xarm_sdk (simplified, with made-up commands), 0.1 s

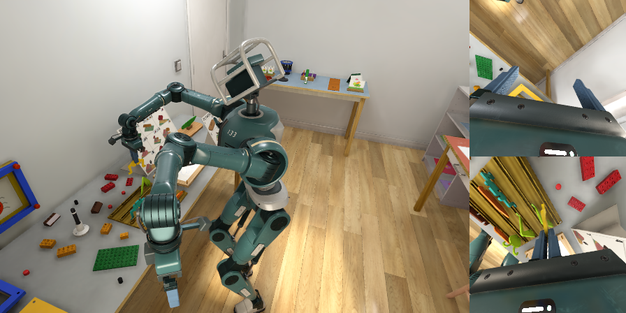R 525 -238 191, 1 0 -100, 58 -81 0, 5. L 390 546 363, 0 0 -100, 0 100 0, 110. Base. Camera 362 928 932, -24 -80 -55, -96 26 3
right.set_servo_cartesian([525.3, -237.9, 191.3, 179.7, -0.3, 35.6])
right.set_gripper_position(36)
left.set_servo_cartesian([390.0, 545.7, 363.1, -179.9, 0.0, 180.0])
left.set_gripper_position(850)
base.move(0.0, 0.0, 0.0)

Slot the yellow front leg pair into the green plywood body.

right.set_servo_cartesian([502.3, -291.3, 200.3, 179.7, -0.3, 25.6])
right.set_gripper_position(1)
left.set_servo_cartesian([390.1, 545.5, 363.2, -180.0, 0.0, 180.0])
base.move(0.0, -0.1, 0.0)
